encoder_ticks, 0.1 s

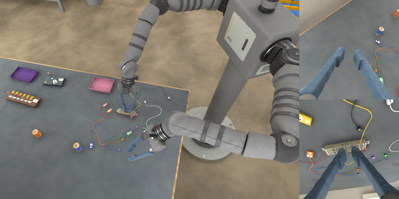R joints 99 7 -136 65 -51 34 145, 682 19 36, 23 41 -88, -86 51 2, 13. L joints 91 54 -99 98 -150 58 48, 731 318 186, 77 0 -64, 0 -100 0, 22. Camera 730 610 1016, -16 -52 -84, -95 31 -2
3175,2124,501,2788,1464,2439,3694,13,3081,2666,922,3159,342,2709,2590,22

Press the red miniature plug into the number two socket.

3182,2116,489,2795,1461,2419,3722,13,3081,2667,922,3159,342,2709,2590,22
